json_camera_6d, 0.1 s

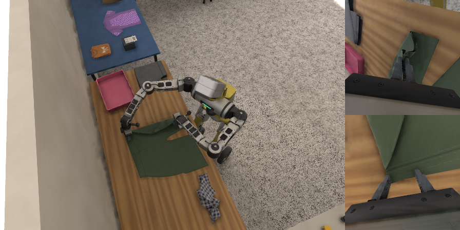R -351 157 1791, -10 58 81, 41 77 -49, 61. L 29 36 1745, -19 -1 98, 42 90 9, 5. Base. Camera 2393, -5 -52 -85
{"right": {"position": [-0.351, 0.157, 1.791], "rotation": [0.907, -0.284, 0.310, 0.409, 0.767, -0.494], "gripper": 0.061}, "left": {"position": [0.029, 0.036, 1.745], "rotation": [0.889, -0.427, 0.165, 0.418, 0.904, 0.089], "gripper": 0.005}, "base": [0.000, 0.000, 0.000]}

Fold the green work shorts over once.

{"right": {"position": [-0.351, 0.160, 1.796], "rotation": [0.907, -0.283, 0.311, 0.409, 0.767, -0.494], "gripper": 0.061}, "left": {"position": [0.029, 0.036, 1.745], "rotation": [0.889, -0.427, 0.165, 0.418, 0.904, 0.090], "gripper": 0.004}, "base": [0.000, 0.000, 0.000]}
